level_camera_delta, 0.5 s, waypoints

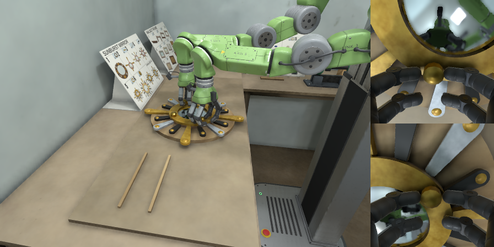R 15 447 905, 7 100 -2, 24 0 97, 25, tips 18 -21 131, 18 20 131, -18 20 131, -18 -20 130. L 75 446 738, 5 100 -5, 75 0 66, 25, tips 19 21 131, 18 -21 130, -18 -20 130, -18 20 131. Base. Camera 1304, 0 52 85, 100 0 0

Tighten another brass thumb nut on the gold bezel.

R496500516501390500499i500500500m500500500r500500500 L507500516500392500499t500500500i500500500m500500500r500500500 B500500500
